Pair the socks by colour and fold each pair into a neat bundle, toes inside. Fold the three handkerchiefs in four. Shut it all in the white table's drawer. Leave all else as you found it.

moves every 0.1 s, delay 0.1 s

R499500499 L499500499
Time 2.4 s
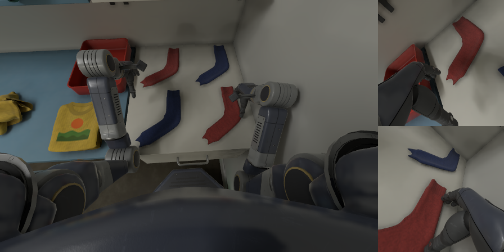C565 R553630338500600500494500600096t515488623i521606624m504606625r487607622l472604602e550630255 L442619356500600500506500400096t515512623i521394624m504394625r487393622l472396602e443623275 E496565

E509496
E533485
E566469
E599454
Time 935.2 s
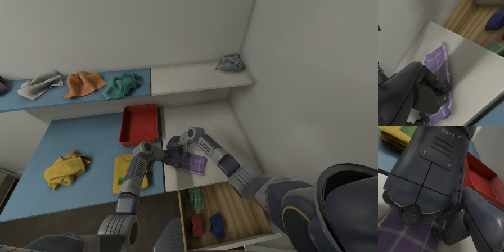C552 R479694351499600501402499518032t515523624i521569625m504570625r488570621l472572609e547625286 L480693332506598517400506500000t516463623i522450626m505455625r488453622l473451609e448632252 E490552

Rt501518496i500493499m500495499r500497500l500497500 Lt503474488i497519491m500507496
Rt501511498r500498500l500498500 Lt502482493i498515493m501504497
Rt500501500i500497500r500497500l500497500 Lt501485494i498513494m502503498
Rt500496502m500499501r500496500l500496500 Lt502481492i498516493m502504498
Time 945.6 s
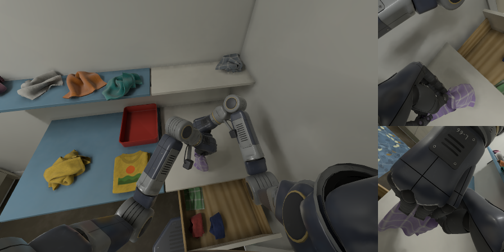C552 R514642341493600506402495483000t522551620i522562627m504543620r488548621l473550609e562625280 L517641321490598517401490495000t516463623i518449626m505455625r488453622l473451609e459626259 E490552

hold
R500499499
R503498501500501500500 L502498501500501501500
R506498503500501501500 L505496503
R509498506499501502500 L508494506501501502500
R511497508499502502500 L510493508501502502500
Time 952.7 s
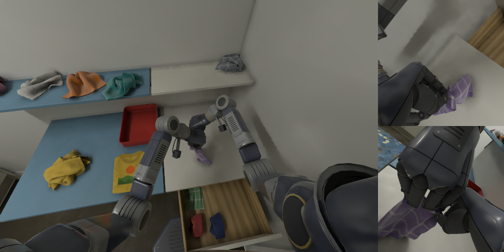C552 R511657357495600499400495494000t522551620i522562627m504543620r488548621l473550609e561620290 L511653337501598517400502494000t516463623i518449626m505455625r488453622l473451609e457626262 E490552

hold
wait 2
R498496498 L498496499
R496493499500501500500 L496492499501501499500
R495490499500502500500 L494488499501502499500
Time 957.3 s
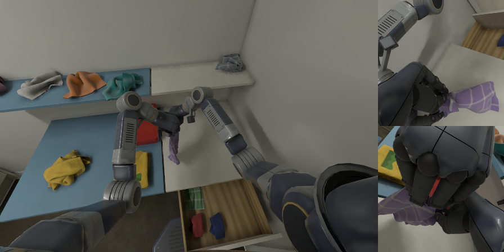C552 R486644361500600500402500518000t522551620i522562627m504543620r488548621l473550609e552615297 L483633343511597521402507518000t513461623i521451625m505456624r488453622l473451609e450620273 E490552

hold
hold
hold
hold
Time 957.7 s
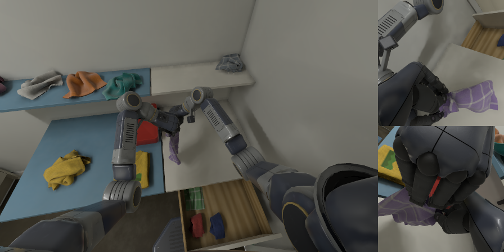C552 R486644361500600500402500518000t522551620i522562627m504543620r488548621l473550609e552615297 L483633343511597521402507518000t513461623i521451625m505456624r488453622l473451609e450620273 E490552

hold
hold
hold
hold
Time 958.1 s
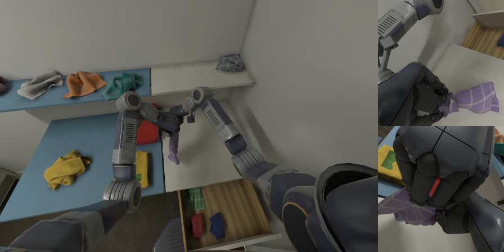C552 R486644361500600500402500518000t522551620i522562627m504543620r488548621l473550609e552615297 L483633343511597521402507518000t513461623i521451625m505456624r488453622l473451609e450620273 E490552

hold
hold
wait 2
R500502498 L499502498
R500505498 L499505498
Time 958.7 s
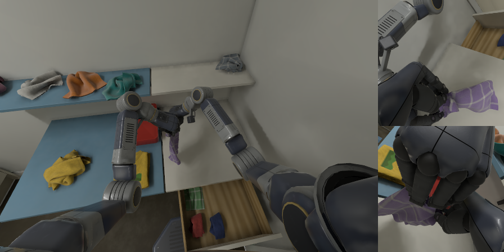C552 R486644361500600500402500518000t522551620i522562627m504543620r488548621l473550609e552615297 L483633343511597521402507518000t513461623i521451625m505456624r488453622l473451609e450620273 E490552

R500507499 L499507499
R500508499 L500508499
R501509498 L501509498
R502509498 L502509498
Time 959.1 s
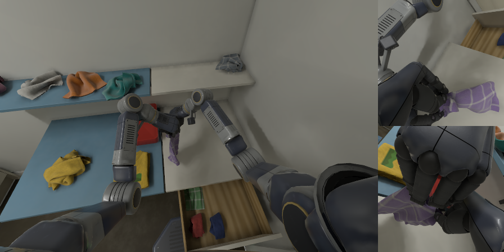C552 R486647361500600500402500518000t522551620i522562627m504543620r488548621l473550609e552616297 L483636343511597521402507518000t513461623i521451625m505456624r488453622l473451609e450621272 E490552

R502509498 L502509498
R503509498 L503509498
R504509498 L504508497
R506507497 L506507497
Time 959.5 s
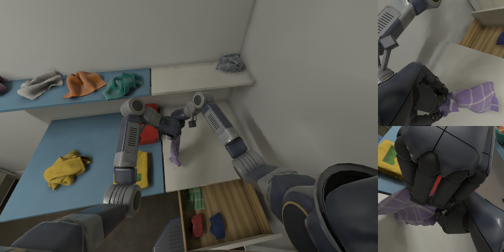C552 R488651361500600500402500518000t522551620i522562627m504543620r488548621l473550609e552618295 L485641343511597521402507518000t513461623i521451625m505456624r488453622l473451609e450622270 E490552

R507505497 L507506497
R508503497 L508504497
R508501497 L508502497
R508501497 L509501497
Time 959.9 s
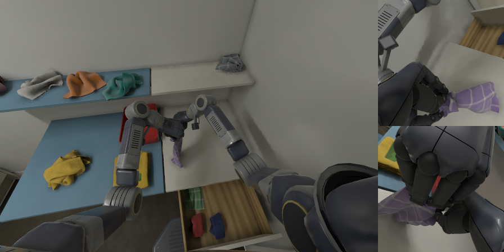C552 R490653360500600500402500518000t522551620i522562627m504543620r488548621l473550609e554619293 L487643342511597521402507518000t513461623i521451625m505456624r488453622l473451609e451623269 E490552

R508501497 L510501496
R509500497 L510501496
R509500497 L509501497
R508501497 L509502497
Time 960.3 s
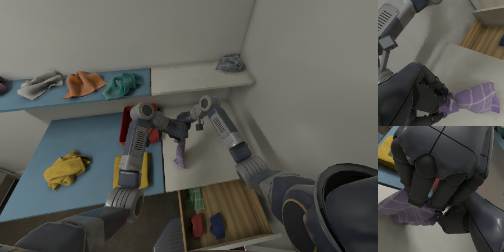C552 R495654360500600500402500518000t522551620i522562627m504543620r488548621l473550609e555620291 L492644341511597521402507518000t513461623i521451625m505456624r488453622l473451609e452623268 E490552

R508502497 L509502496
R508502497 L509502496
R508502497 L509503497
R508502497 L509503497
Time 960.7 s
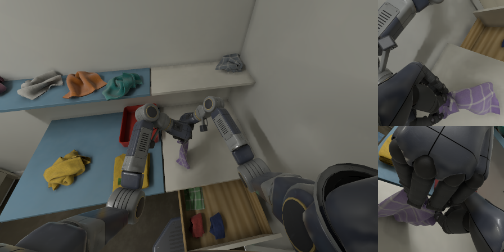C552 R498655359500600500402500518000t522551620i522562627m504543620r488548621l473550609e557621289 L496645340511597521402507518000t513461623i521451625m505456624r488453622l473451609e453624267 E490552

R508502497 L509503497
R508502497 L508504497
R507503497 L508504497
R507503497 L508504497
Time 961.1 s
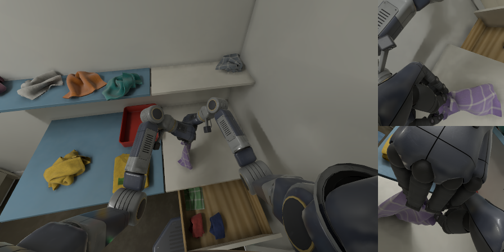C552 R503656358500600500402500518000t522551620i522562627m504543620r488548621l473550609e558622287 L501647340511597521402507518000t513461623i521451625m505456624r488453622l473451609e454624267 E490552

R507503497 L508504496
R507503497 L508504496
R507504497 L508505497
R506504498 L508505497
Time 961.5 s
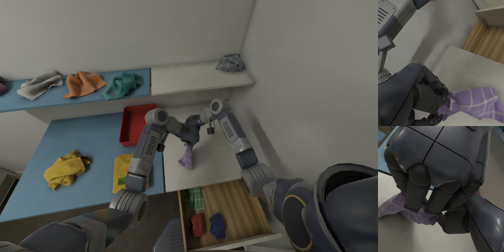C552 R506657358500600500402500518000t522551620i522562627m504543620r488548621l473550609e559623286 L505648339511597521402507518000t513461623i521451625m505456624r488453622l473451609e455624266 E490552

R506505498 L507505497
R506505497 L507506497
R506505497 L507506497
R505504497 L506505498
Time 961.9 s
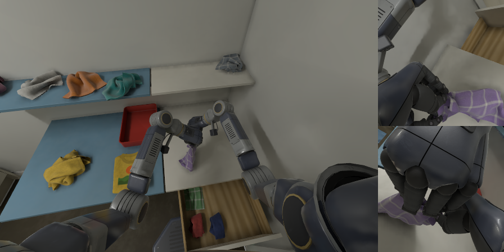C552 R509660357500600500402500518000t522551620i522562627m504543620r488548621l473550609e560624284 L509651338511597521402507518000t513461623i521451625m505456624r488453622l473451609e455624265 E490552

R503503498 L504504498
R502502498 L503503498
hold
hold
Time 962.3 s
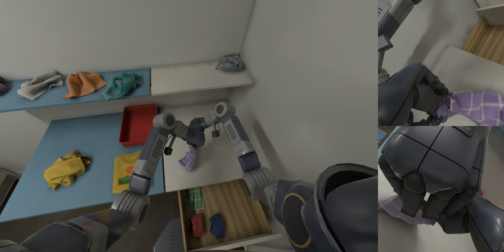C552 R511661357500600500402500518000t522551620i522562627m504543620r488548621l473550609e560624283 L511653338511597521402507518000t513461623i521451625m505456624r488453622l473451609e456624265 E490552

hold
hold
hold
R500500499
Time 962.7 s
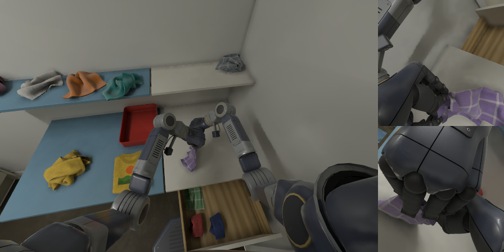C552 R511661357500600500402500518000t522551620i522562627m504543620r488548621l473550609e560624283 L511653338511597521402507518000t513461623i521451625m505456624r488453622l473451609e456624265 E490552

hold
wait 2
R500501498 L501502498
R502502498 L503504498
R504504498 L505505497
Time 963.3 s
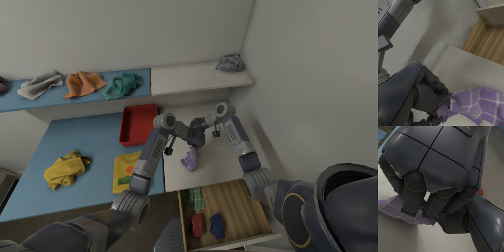C552 R512662357500600500402500518000t522551620i522562627m504543620r488548621l473550609e560624283 L512654338511597521402507518000t513461623i521451625m505456624r488453622l473451609e456624265 E490552

R506505497 L507506497
R506506497 L508508497
R506506497 L508509496
R507507497 L507509497
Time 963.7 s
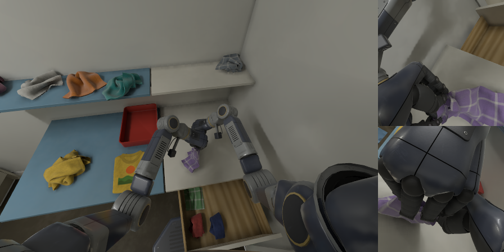C552 R514664356500600500402500518000t522551620i522562627m504543620r488548621l473550609e560625281 L515657337511597521402507518000t513461623i521451625m505456624r488453622l473451609e457625264 E490552

R507507497 L507509497e507498502
R506507498 L508508497
R506507497 L508509497
R506507497 L507509497
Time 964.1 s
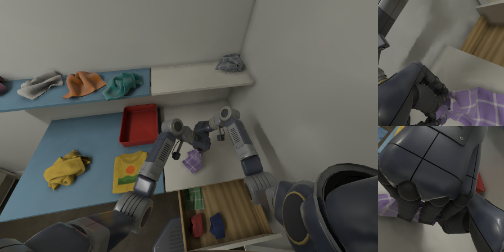C552 R517667356500600500402500518000t522551620i522562627m504543620r488548621l473550609e561626280 L518660336511597521402507518000t513461623i521451625m505456624r488453622l473451609e459625264 E490552

R506507497 L507509497
R506507498 L507509497
R506507498 L507509497
R506507497 L507509497
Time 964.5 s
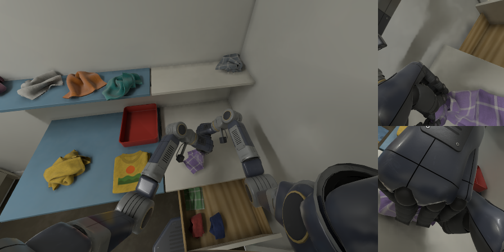C552 R520670355500600500402500518000t522551620i522562627m504543620r488548621l473550609e561626278 L522665336511597521402507518000t513461623i521451625m505456624r488453622l473451609e459625263 E490552

R505507497 L507509497
R505507498 L507510497
R505507498 L507510497
R505507497 L506509497
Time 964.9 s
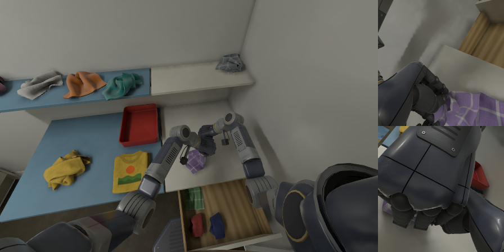C552 R523674355500600500402500518000t522551620i522562627m504543620r488548621l473550609e562627277 L526670335511597521402507518000t513461623i521451625m505456624r488453622l473451609e460624263 E490552

R505507497 L506509497
R505507498 L506510497
R505507498 L506510497
R505508498 L506510497
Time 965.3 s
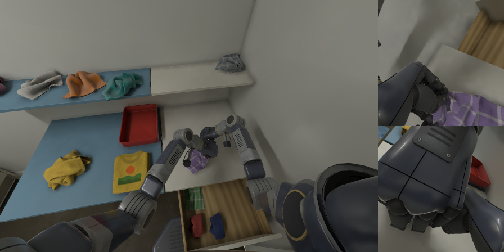C552 R526678354500600500402500518000t522551620i522562627m504543620r488548621l473550609e562627276 L529674334511597521402507518000t513461623i521451625m505456624r488453622l473451609e462624264 E490552

R505508498 L506510497
R504507498 L506510497
R504507498 L505510497
R504507498 L505510497
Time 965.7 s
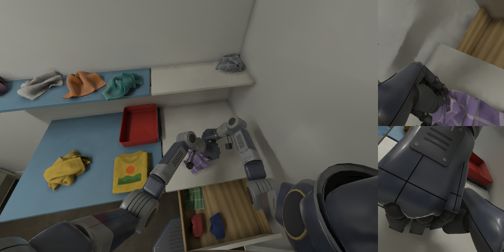C552 R528681354500600500402500518000t522551620i522562627m504543620r488548621l473550609e562627276 L532678334511597521402507518000t513461623i521451625m505456624r488453622l473451609e463623264 E490552

R504506498 L505509497
R503505498 L503506497t504484494i498514494m500503498
R501503498 L502504497t504480492i498516493m500504498
R500501498 L501503498t505477489i498518491m500505497
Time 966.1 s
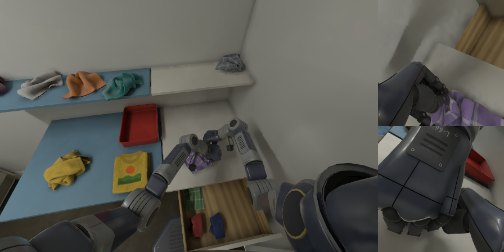C552 R530684353500600500402500518000t522551620i522562627m504543620r488548621l473550609e562627275 L534683334511597521402507518000t513461623i521451625m505456624r488453622l473451609e464623265 E490552

Lt506473487i498520490m500506497
R499500499 Lt507470484i498523489m501507496
Lt506472485i497522489
Lt505480491i497518492m502504498
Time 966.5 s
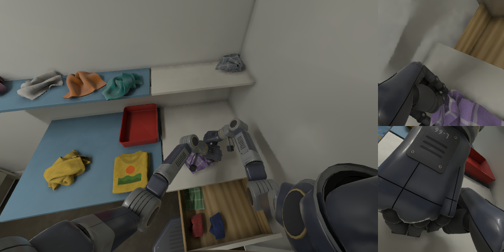C552 R531685353500600500402500518000t522551620i522562627m504543620r488548621l473550609e562627275 L535684334511597521402507518000t513459622i521450625m503457624r488453622l473451609e465622265 E490552

Lt504488496i498513494m501502499
Lt503489496
Lt504486494i498514494m500504498
R499499499 Lt506481492i500517493m501506497
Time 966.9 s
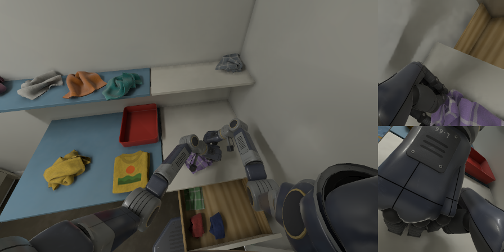C552 R531685353500600500402500518000t522551620i522562627m504543620r488548621l473550609e562627275 L535684334511597521402507518000t512460622i519451625m504455625r488453622l473451609e465623265 E490552

Lt507477489i501519491m501507496
Lt506474488i500519491
Lt505477490i499517492m499505496
Lt504479491i498515493m499505497
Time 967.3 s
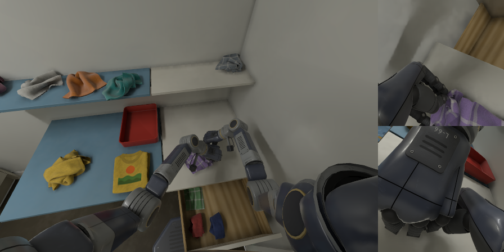C552 R531685353500600500402500518000t522551620i522562627m504543620r488548621l473550609e562627275 L535684333511597521402507518000t514462623i521452625m506456624r488453622l473451609e464623265 E490552

Lt505477490i497516492
Lt504485494i498512495m500502499
hold
Lt503487495i498511495
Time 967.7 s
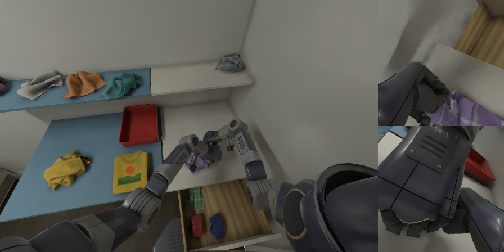C552 R531685353500600500402500518000t522551620i522562627m504543620r488548621l473550609e562627275 L535684333511597521402507518000t514461623i522453625m505456624r488453622l473451609e465623265 E490552

hold
R501499499 L500499499500499500500
R503499500500499500500 L503499500i494508496
R505499502500498500500 L506500501500498500500
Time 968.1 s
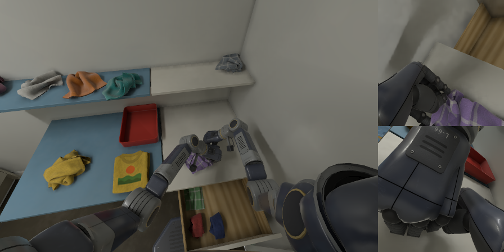C552 R531685353500600500402500518000t522551620i522562627m504543620r488548621l473550609e562627275 L535684334511597521402507518000t514460622i526454624m504456624r488453622l473451609e465622265 E490552

R508500502500497500500 L508500502500497500500i495509496
R509500502500496499500 L509499503500497499500i498511495
R509500502500496499500 L510499502500496499500
R509500502500497500500 L510500502500496500500
